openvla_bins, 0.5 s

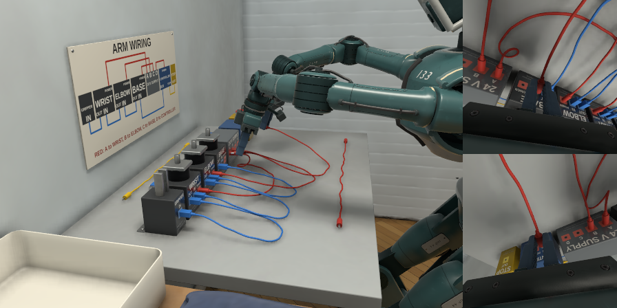R 112 -98 1389, -25 84 48, -51 31 -81, 11. L 25 -11 1214, -31 90 31, -1 33 -95, 11. Base. Camera 483, -3 -94 -34

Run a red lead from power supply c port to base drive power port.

120 134 118 127 82 113 0 124 145 150 129 174 144 1 128 128 128
